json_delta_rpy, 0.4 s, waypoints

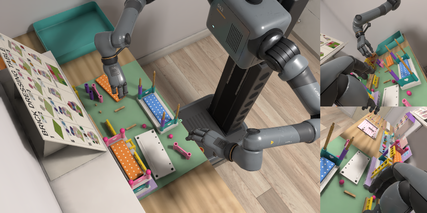R 565 -77 211, 2 0 -100, 11 99 1, 34, tips 17 22 124, 26 72 124, 6 72 125, -13 40 67. L 396 308 247, 13 -32 -94, -36 87 -35, 96, tips 17 13 122, 29 -106 123, 6 -107 125, -18 -107 121. Base. Camera 860 647 1415, -29 -41 -86, -87 49 6

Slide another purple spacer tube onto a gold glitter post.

{"right": {"position": {"x": 85.5, "y": -123.8, "z": -55.3}, "rotation": {"roll": 0.0, "pitch": 0.8, "yaw": -17.1}, "thumb": {"thumb_x": 0.1, "thumb_y": 0.0, "thumb_z": 0.0}, "index": {"index_x": 0.1, "index_y": -0.4, "index_z": 0.0}, "ring": {"ring_x": 0.0, "ring_y": 0.0, "ring_z": 0.1}}, "left": {"position": {"x": 0.0, "y": 0.0, "z": 0.1}}}
